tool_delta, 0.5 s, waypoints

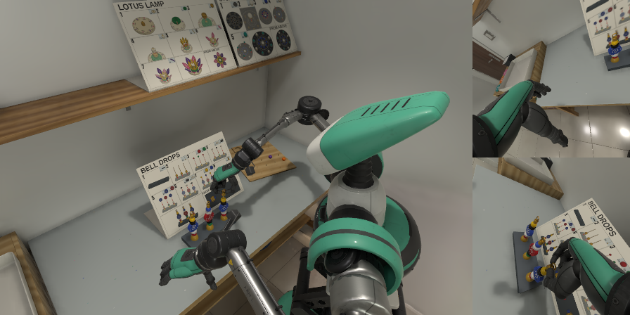R -48 726 813, -2 100 -2, -100 -2 -7, 2, tips 18 34 106, 18 58 108, 6 44 67, -10 42 59, -22 40 54. L -112 652 411, 1 100 -1, 95 -1 -31, 96, tips 15 12 123, 21 -106 124, 4 -106 125, -13 -107 122, -28 -104 102. Base. Camera 883, 0 56 83, 100 0 0

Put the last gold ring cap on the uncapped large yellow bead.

R498502506500500500498t500501499i500497498m500500500r500500500l500500500 L500500500
